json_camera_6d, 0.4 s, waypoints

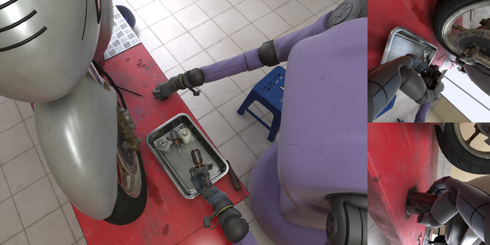R -101 -148 1174, -50 -20 84, -77 56 -31, 41, tips 16 8 105, 26 64 106, 7 64 106. L 52 154 840, -28 -96 3, 35 -13 -93, 45, tips 16 -10 105, 26 -70 107, 7 -70 107. Camera 1386, -5 -42 -91
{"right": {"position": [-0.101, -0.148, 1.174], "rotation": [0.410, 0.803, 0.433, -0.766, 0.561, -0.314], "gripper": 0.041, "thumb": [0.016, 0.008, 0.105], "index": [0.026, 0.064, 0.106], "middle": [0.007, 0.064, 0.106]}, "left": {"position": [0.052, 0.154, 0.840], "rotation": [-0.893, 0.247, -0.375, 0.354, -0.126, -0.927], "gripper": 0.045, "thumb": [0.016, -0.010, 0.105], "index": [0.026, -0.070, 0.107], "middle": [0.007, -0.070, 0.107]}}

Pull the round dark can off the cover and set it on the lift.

{"right": {"position": [-0.100, -0.147, 1.176], "rotation": [0.415, 0.801, 0.432, -0.767, 0.563, -0.307], "gripper": 0.054, "thumb": [0.017, -0.002, 0.105], "index": [0.026, 0.076, 0.107], "middle": [0.007, 0.075, 0.107]}, "left": {"position": [0.052, 0.154, 0.839], "rotation": [-0.893, 0.248, -0.375, 0.355, -0.124, -0.927], "gripper": 0.030, "thumb": [0.017, -0.043, 0.097], "index": [0.026, -0.046, 0.100], "middle": [0.007, -0.056, 0.104]}}
